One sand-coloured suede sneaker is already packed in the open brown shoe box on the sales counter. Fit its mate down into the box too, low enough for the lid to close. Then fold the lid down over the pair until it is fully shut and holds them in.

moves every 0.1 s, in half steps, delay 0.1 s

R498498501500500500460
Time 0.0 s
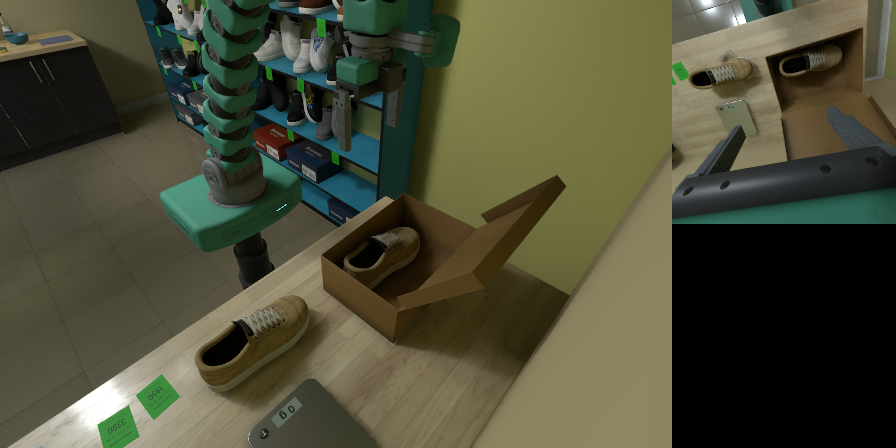C541 R512570390501600499573500568110e468512430

R492504497499500498460
R481512489496500497460
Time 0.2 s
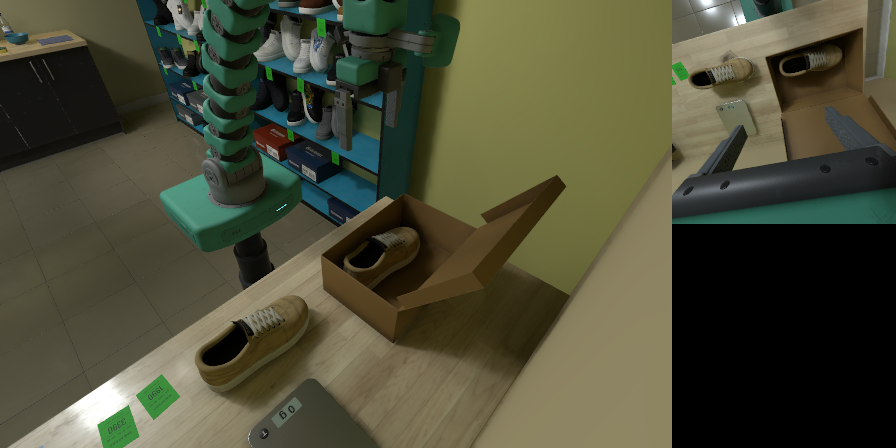C541 R511570389501600499573500568074e467512430

R462524479494500496464
R446536469493500495500
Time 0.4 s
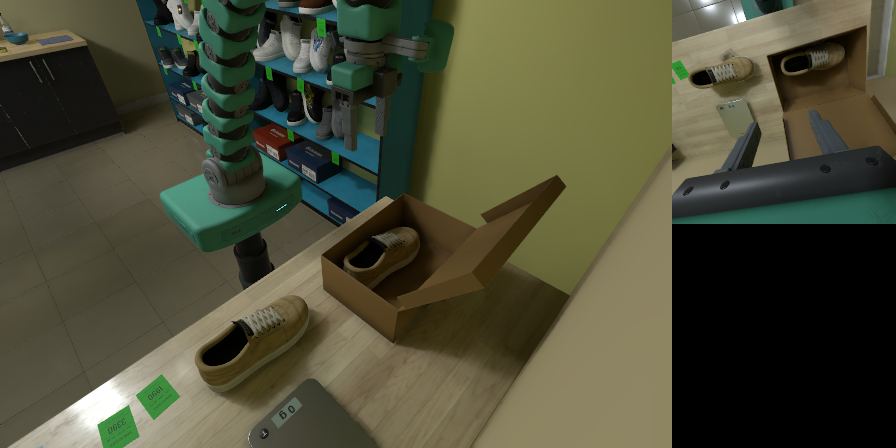C541 R508573387502600497573500568038e464511430

R432548463489500492500
R422558456488500490500
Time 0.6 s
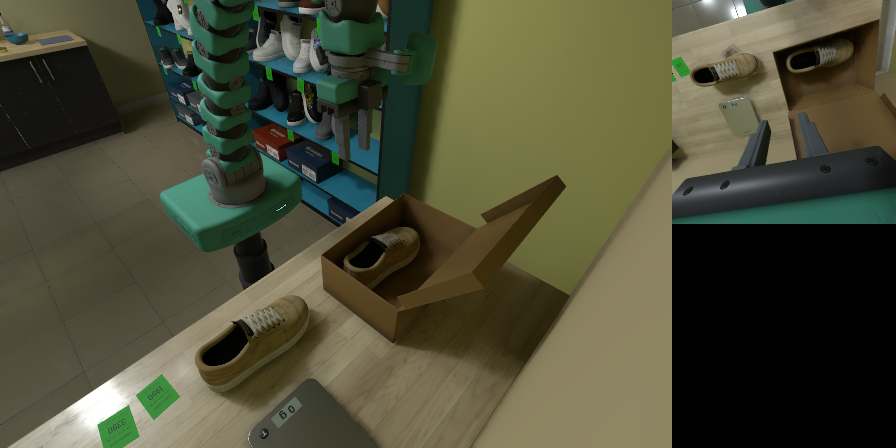C541 R501578383505600494573501568038e457511430

R419558456487500491500
R418560454487500491500
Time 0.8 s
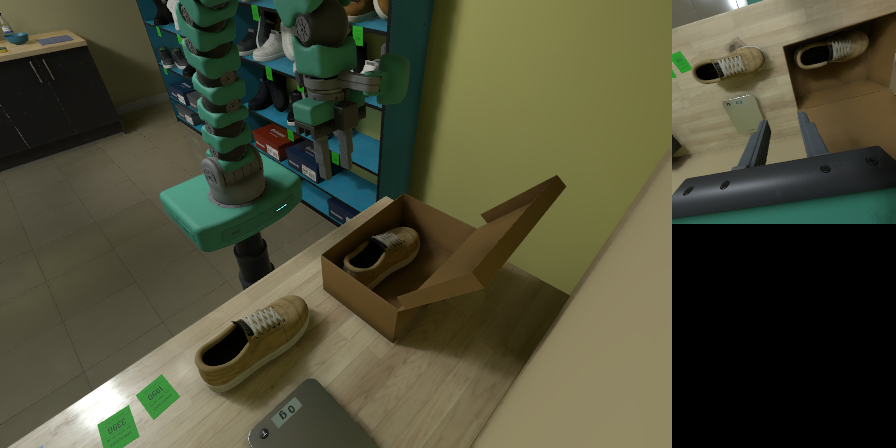C541 R492585378508599490573501568038e448512429

R420558453487498491500
R418558452486500489500
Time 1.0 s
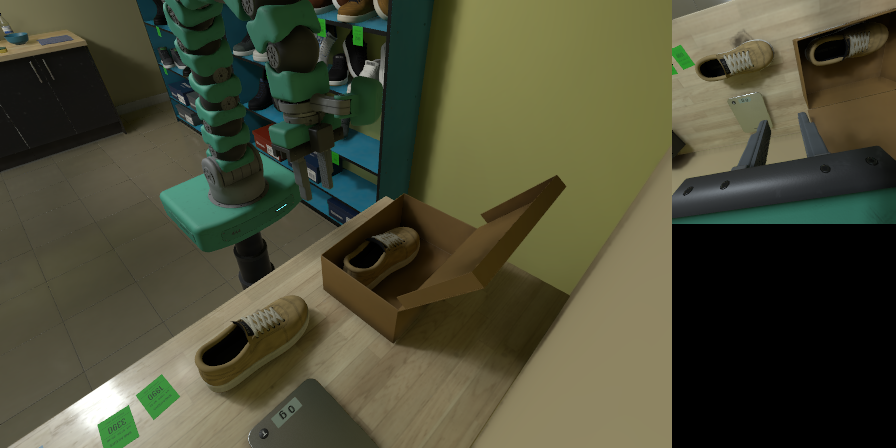C541 R484592373512598485573502569038e440513428

R418560452487500491500
R417560455487500491500
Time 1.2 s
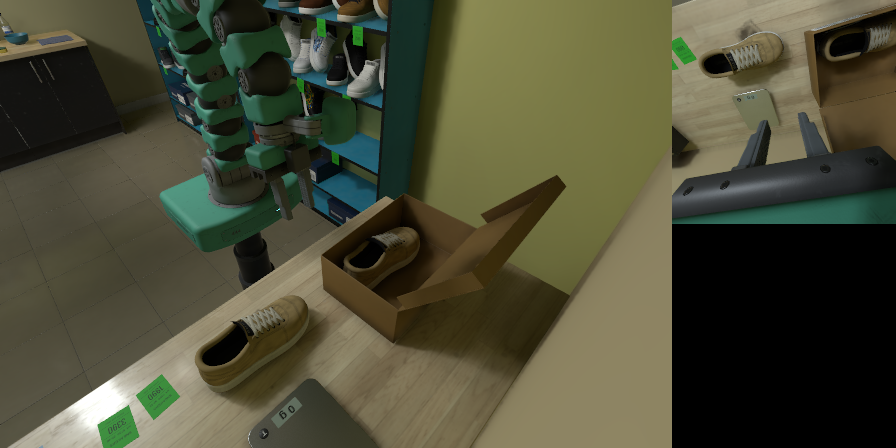C541 R476598368515597481573502568038e432516427

R418558452487500491500
R418560452486500489500
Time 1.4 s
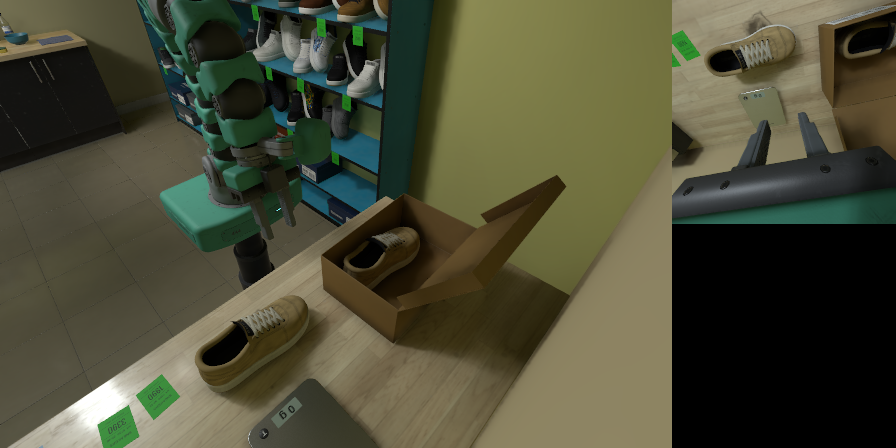C541 R467605363519595476573503569038e424519425

R417560450486500489500
R417562450487500491500
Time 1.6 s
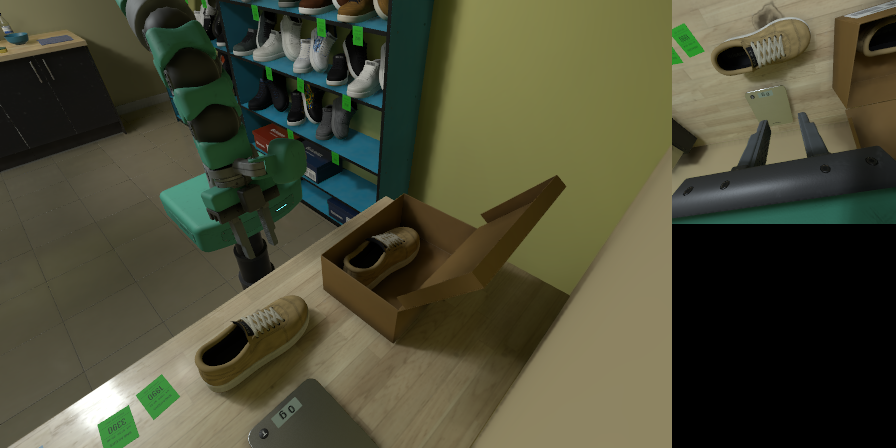C541 R459612358523593472573503569038e416523422

R417560450487500491500
R418560452487500491500
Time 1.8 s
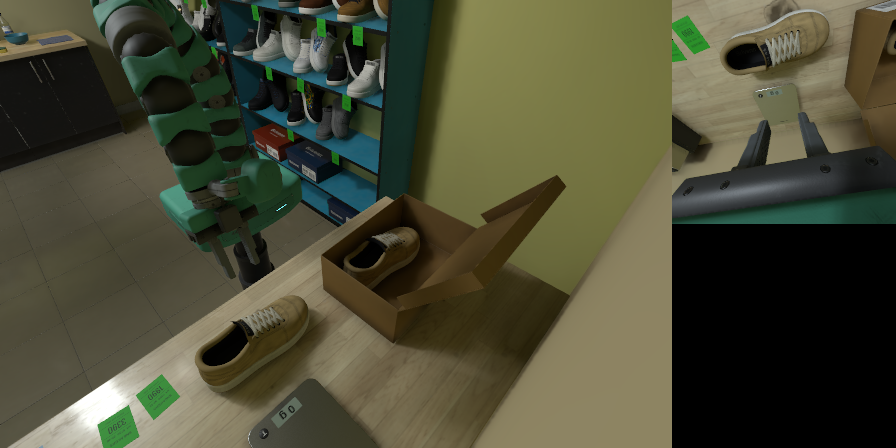C541 R451618353526591468573504569038e408528419

R415558451487502491500
R417560450487502491500
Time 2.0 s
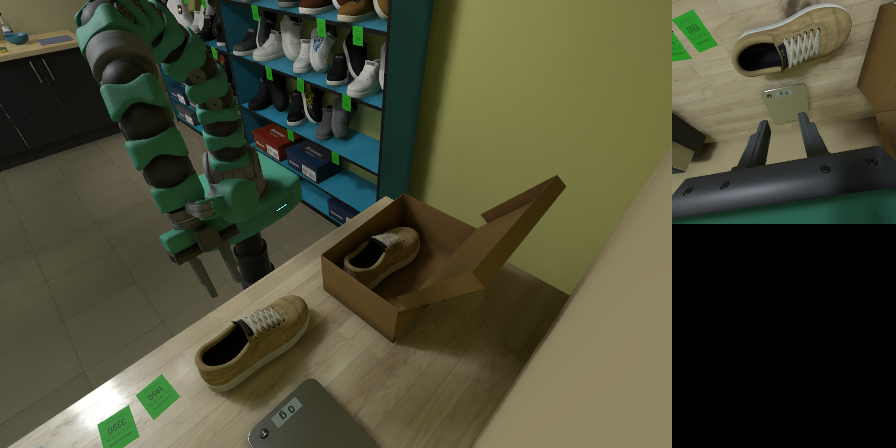C541 R442624348529588463573505568038e399534417

R423570454487500493500
R434578457487500493500
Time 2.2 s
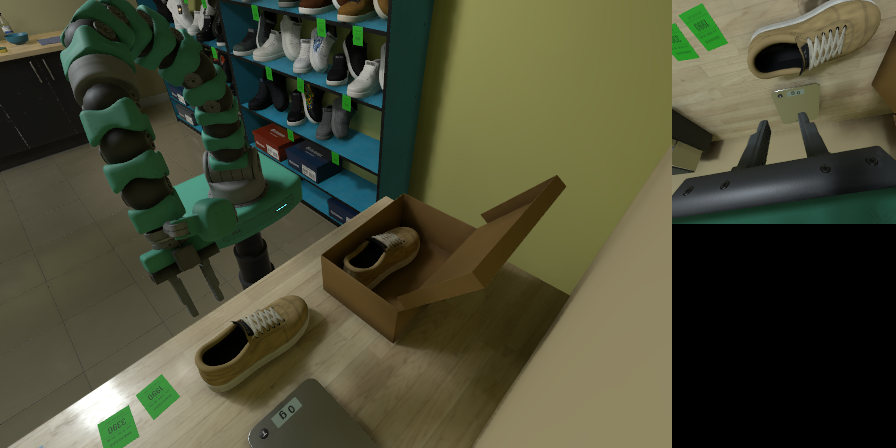C541 R434632343532586459573505568038e391541414

R451582464491502496500
R467584474495502498500
